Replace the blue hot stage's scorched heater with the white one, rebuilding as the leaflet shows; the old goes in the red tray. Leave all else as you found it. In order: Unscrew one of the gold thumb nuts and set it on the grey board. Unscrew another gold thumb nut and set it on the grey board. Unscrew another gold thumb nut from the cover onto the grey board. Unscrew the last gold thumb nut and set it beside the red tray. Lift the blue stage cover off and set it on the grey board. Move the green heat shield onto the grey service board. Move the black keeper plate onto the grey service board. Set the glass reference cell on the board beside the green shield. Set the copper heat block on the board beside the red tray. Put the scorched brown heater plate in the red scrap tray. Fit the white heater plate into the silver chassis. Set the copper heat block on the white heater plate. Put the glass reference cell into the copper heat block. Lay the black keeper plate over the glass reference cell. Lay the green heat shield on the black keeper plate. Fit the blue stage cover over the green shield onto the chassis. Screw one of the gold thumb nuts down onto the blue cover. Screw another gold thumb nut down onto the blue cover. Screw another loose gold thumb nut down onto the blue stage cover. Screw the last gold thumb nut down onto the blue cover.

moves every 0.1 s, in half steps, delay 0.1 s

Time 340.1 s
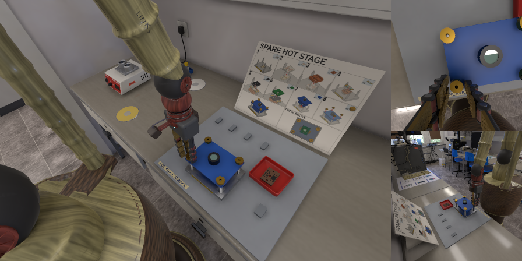C547 R484628342500600500570500428031e457465305

R498496498500388500500
R498496500500390500500
R498498500500390500500
R498498500500388500500
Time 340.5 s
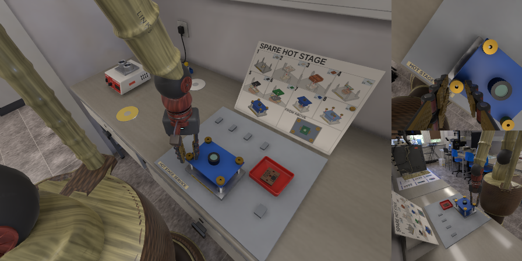C547 R484628342500600500600500504031e457465305

R498496500500388498500
R498496500502390498500
R496496498500390500500
R498498498500396500500
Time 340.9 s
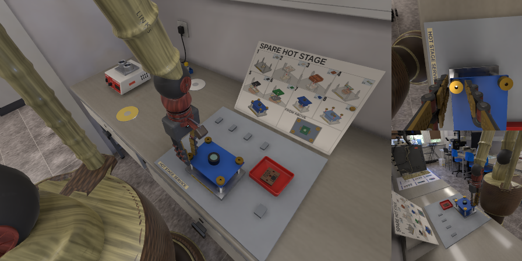C547 R484628342500600500564500577031e457465305

R498498500500434500500
hold
hold
R498496498500500500500
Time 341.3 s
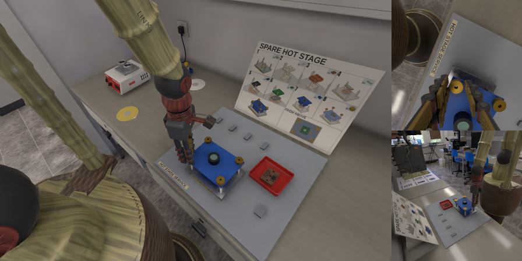C547 R484628342500600500530500596031e457465305

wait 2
R498498500500502500488
R496498500500506500500
R496496498500510500500
R498496498500514500500
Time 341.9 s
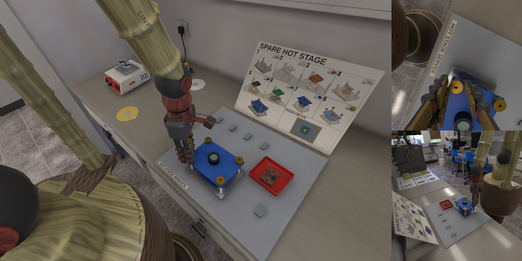C547 R484628342500600500531500595031e458465305

R498498498500522498500
R498498498500534498500
R498498498500566500500
R498498498502598500500
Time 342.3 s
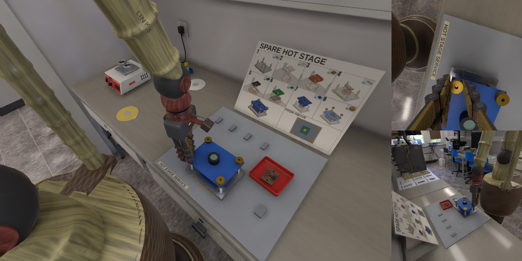C547 R484628342500600500547500588023e457465305

R498498498500614500500
R498498498500616500500
R498498498500616500500
R498498498500616500500
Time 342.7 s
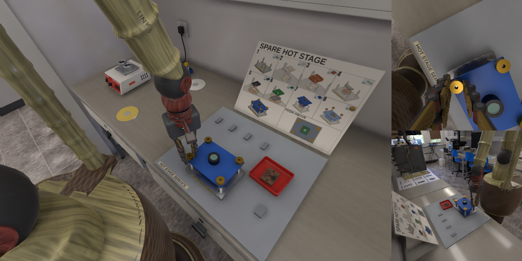C547 R484628342500600500596500528022e457465305

R498498498500616500500
R496498498500616500500
R496498498500616500500
R496498498500616500500
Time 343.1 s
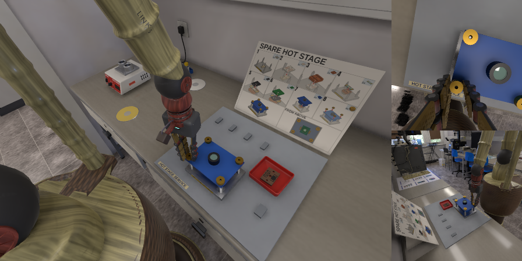C547 R484628342500600500583500445022e457465305

R496498498500616500500
R496498498500616500500
R496498498500616500500
R496498498500616500500
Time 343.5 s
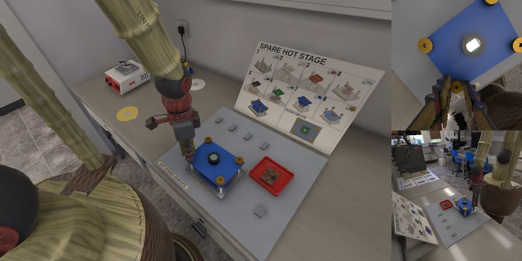C547 R484628342500600500511500401022e457465305

R496498498500616500500
R496498500500616500500
R496498500500616500500
R498498500500618500500
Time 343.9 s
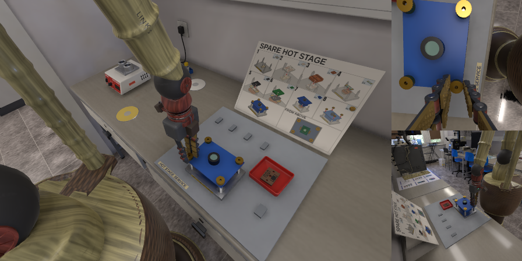C547 R484628341500600500431500427023e457465305

R498498498500618500500
R496496498500608500500
R496496498500568500500
R498496500500526500500
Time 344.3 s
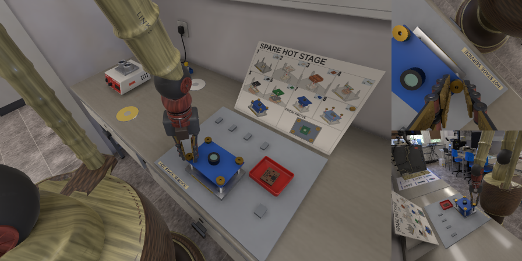C547 R484628342500600500400500504023e457465305

hold
hold
R498498498500500498527
hold
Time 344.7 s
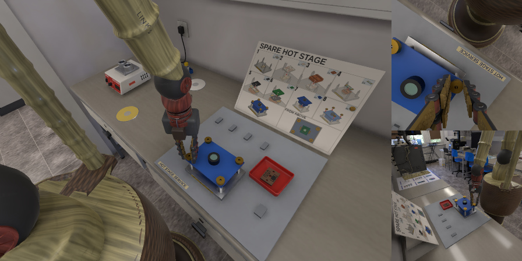C547 R484628342500600500401500515023e458465305

hold
hold
R498496500500500500500
hold
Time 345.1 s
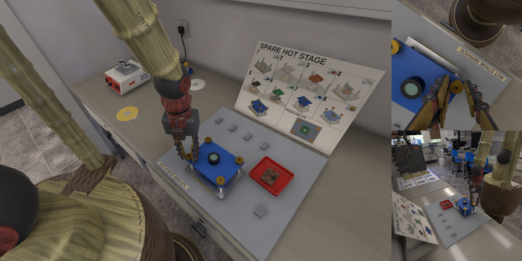C547 R484628342500600500401500515032e457465305

hold
hold
R498494498
R498480498
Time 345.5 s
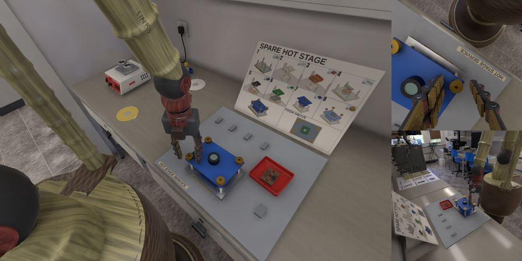C547 R484628342500600500401500515050e457465305

R496464498
R496444498
R498428500
R498416500
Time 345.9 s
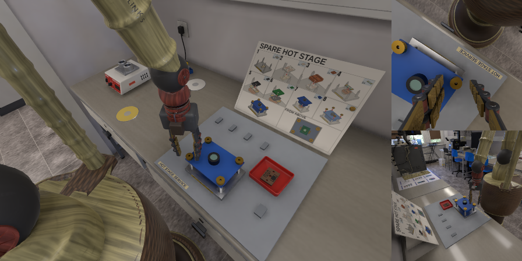C547 R484621341500600500401500515050e454461300

R498412498
R498418500
R498430500
R498448500
